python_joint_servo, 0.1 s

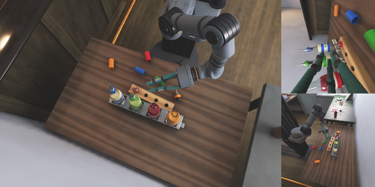R joints -1 -59 46 131 -89 95 17, 507 1 121, 51 -83 -22, -64 -20 -74, 28. Torso joints 622. Camera 784 140 984, -25 -19 -95, -38 92 -8
arm.servo_j([-0.017, -1.038, 0.795, 2.279, -1.557, 1.656, 0.302])
arm.gripper.move(0.028)
torso.move(0.622)

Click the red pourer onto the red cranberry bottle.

arm.servo_j([-0.021, -1.043, 0.849, 2.260, -1.511, 1.617, 0.337])
